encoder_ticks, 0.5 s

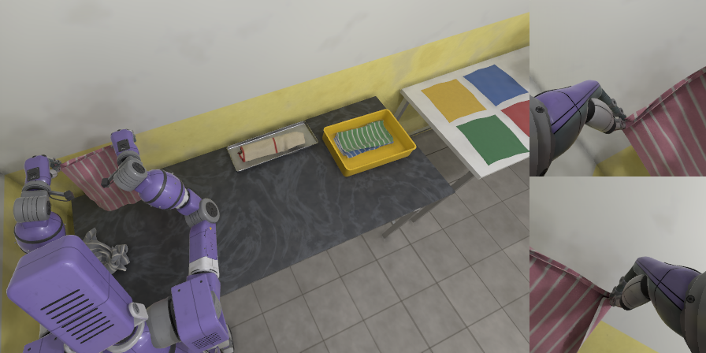R joints 97 16 -29 101 15 -91 31, 640 -106 498, 62 1 -79, 79 2 62, 0, tips 16 39 125, 22 48 125, 3 47 125, -13 47 121. L joints 92 12 -21 102 9 -94 23, 636 125 496, 62 0 -79, -79 -1 -62, 0, tips 17 -39 125, 24 -53 126, 4 -49 125, -13 -47 122. Torso joints 461. Base. Camera -82 -331 1308, 45 -18 -87, -37 -93 0
3147,2236,1715,3193,2216,1014,2396,0,16,39,125,22,48,125,3,47,125,-13,47,121,3099,2180,1812,3213,2146,984,2307,0,17,-39,125,24,-53,126,4,-49,125,-13,-47,122,461,0,0,2048

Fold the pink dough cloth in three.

3145,2238,1715,3194,2214,1013,2395,0,18,63,115,20,36,119,5,41,122,-13,47,121,3098,2183,1813,3213,2146,984,2304,0,17,-65,114,20,-37,120,4,-43,121,-13,-47,122,461,0,0,2048
